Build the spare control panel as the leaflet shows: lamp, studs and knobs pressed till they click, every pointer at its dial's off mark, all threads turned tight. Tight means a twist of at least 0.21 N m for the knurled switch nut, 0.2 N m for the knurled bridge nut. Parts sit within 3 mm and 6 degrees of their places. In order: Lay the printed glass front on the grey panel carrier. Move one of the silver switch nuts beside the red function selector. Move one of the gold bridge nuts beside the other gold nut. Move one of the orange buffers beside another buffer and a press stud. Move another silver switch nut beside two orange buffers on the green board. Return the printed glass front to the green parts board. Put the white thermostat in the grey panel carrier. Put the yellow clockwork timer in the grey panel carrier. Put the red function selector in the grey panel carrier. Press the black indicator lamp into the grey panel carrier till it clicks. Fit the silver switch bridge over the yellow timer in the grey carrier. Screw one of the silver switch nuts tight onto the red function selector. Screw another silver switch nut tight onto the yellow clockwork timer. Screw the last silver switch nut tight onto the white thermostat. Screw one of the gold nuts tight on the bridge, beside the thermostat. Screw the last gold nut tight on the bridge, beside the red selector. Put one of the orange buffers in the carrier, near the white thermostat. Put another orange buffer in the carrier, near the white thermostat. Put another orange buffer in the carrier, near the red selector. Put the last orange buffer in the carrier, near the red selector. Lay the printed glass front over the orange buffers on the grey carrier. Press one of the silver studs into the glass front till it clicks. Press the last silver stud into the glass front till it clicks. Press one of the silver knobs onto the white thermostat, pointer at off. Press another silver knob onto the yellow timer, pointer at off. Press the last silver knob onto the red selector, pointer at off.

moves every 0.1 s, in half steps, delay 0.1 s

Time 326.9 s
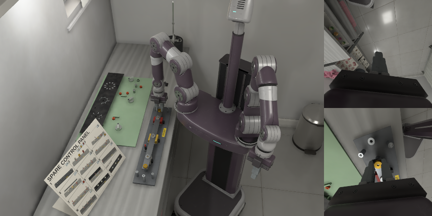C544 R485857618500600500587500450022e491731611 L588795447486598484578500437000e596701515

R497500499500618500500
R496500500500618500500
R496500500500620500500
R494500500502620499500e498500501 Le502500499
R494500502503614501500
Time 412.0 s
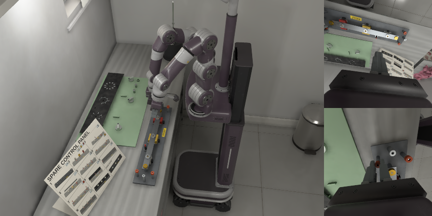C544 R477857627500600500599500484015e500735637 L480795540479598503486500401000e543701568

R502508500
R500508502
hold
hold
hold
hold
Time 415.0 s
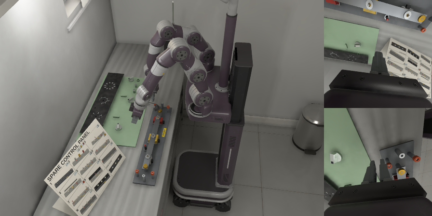C544 R467853640498600493593500463000e497733653 L447821554467594505485500401000e505712561

R425500605486548508500 L388554539502500513500
R425500605488548510500 L386550537504500513500
R424500607490548512500 L382548536504502513500
R424500608490548512500 L382546534502502513500
R422500608492548513500 L381544532502500511500
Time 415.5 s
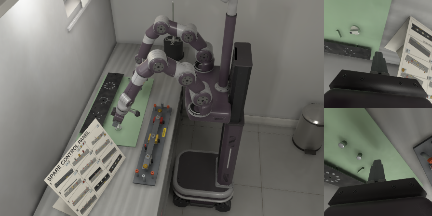C544 R447854668485598484569499428000e493740674 L418837563459591507483500401000e482730563

R422500608491548515500 L379544531502500511500
R422500608493548515500 L379544531502500511500
R422500608495548515500 L379542531500500512500
R422500610497550516500 L383538528500500510500
R421498612497550518500 L409536523503500509500
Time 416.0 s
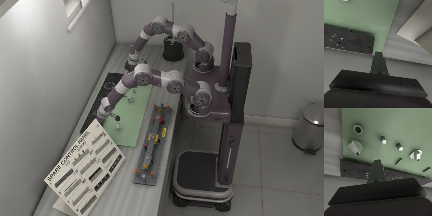C544 R426854696467594487533499406000e490750688 L387849571453588508483500401000e466756568

R421498612499548518500 L436530515503500509500
R424498610501548518500 L468516507
R426498607503546517500 L489502502
R440504587503538515500
R459508560502528513500
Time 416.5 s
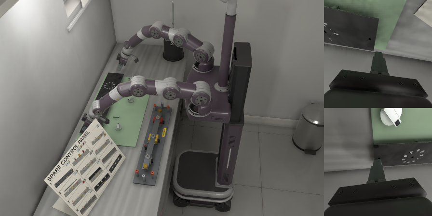C544 R406854725453588503492500400000e486767697 L375855574449586509483500401000e463767568

R479506529
R493500507501506504500
hold
R503498496
R502498498502500500500
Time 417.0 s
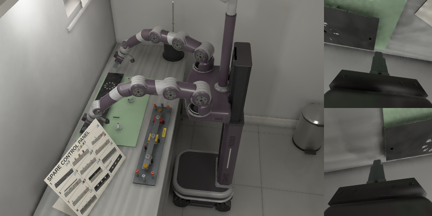C544 R402855731449586508483499402000e486772698 L375855574449586509483500401000e463767568

hold
hold
hold
hold
R503496496
R505496495
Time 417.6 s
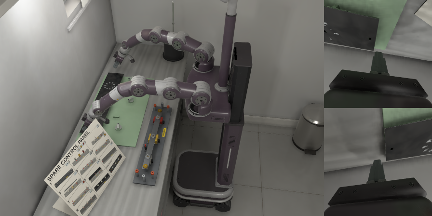C544 R402855731449586509483500402000e486772698 L375855574449586509483500401000e463767568

hold
hold
hold
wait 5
R510514490500502500500 L511522496
R516530480 L517546493500502500500
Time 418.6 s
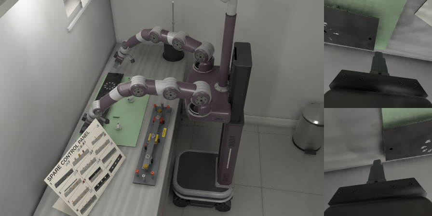C544 R402855730449586509482500402000e486771698 L375855574449586509483500401000e463767568

R514536480500502500500 L517552495
R506530489 L509540497
R503530492 L506536501
R503526494 L506530503
R503514496 L504516503
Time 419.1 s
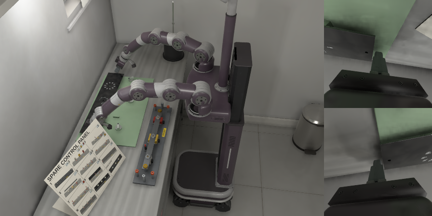C544 R404865727450586510481500402000e485775697 L377867573450586509482500402000e462775568

hold
R502496498
hold
hold
R501498494 L503498505
R500498488 L504498511
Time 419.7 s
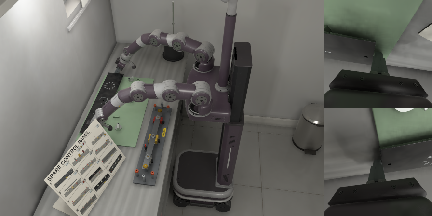C544 R404866726450586510481500402000e485776696 L377868573449586509482500402000e462776568

R501498484 L506498513
R501496484 L506498513
hold
L506498513
hold
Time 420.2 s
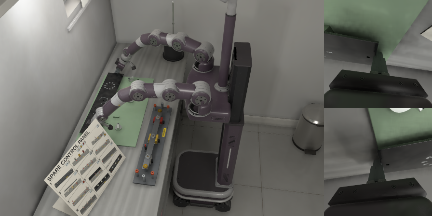C544 R404866725450586511480501402000e484775696 L378869575449586508483499401000e462775569

hold
R501472484 L506472513
R500444486 L506444511
R500420486 L504418511502502500500
R502416486 L506414511
